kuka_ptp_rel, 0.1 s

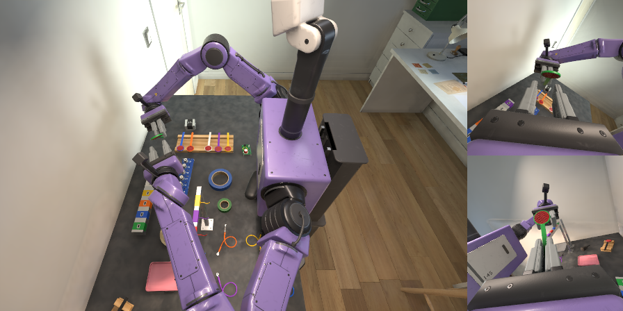R joints 135 3 6 88 125 -137 113, 471 -39 370, -44 89 9, 86 45 -24, 9. L joints 119 73 75 135 118 17 -7, 443 49 398, 40 -89 -20, -86 -44 25, 32. Torso joints 753. Base. Camera 194 474 915, 3 -62 -78, -100 -6 0

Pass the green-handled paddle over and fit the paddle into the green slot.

R: PTP_REL {A1 -0.03, A2 -0.12, A3 0.32, A4 -0.35, A5 -0.07, A6 0.42, A7 0.12}
R: GRIP(0.0)
L: PTP_REL {A1 -0.11, A2 -0.12, A3 0.01, A4 -0.12, A5 0.05, A6 -0.06, A7 -0.08}
